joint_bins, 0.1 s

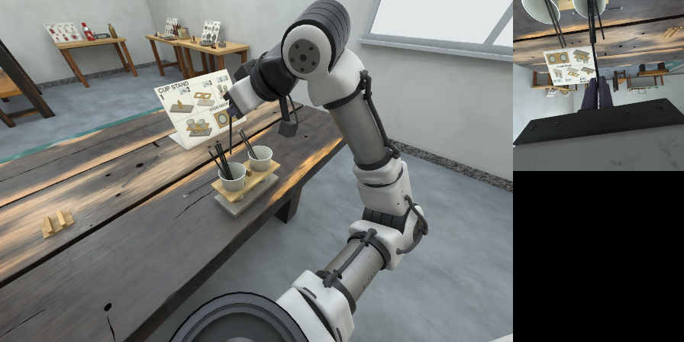R joints 68 83 -32 123 97 -96 13, 645 -53 381, 65 41 -64, -60 79 -11, 5. Torso joints 548. Base. Camera 251 -18 564, 71 -15 -68, -21 -98 0

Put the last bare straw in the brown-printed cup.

129 120 120 130 124 127 130 0 128 128 128 128
